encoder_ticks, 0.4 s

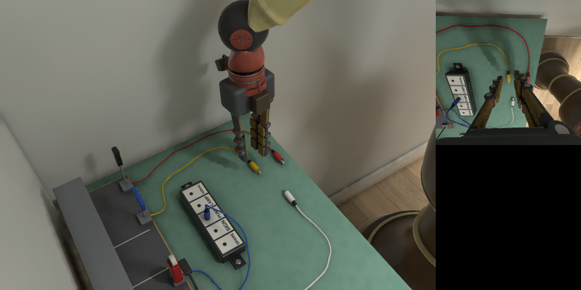R joints 25 11 70 54 7 49 -132, 562 -219 56, -3 11 -99, -98 -21 1, 28. Torso joints 253. Camera 819 283 734, -22 -61 -76, -93 38 -3
2331,2169,2847,2665,2124,2605,552,28,253

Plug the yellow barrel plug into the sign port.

2333,2173,2853,2657,2124,2604,550,24,253
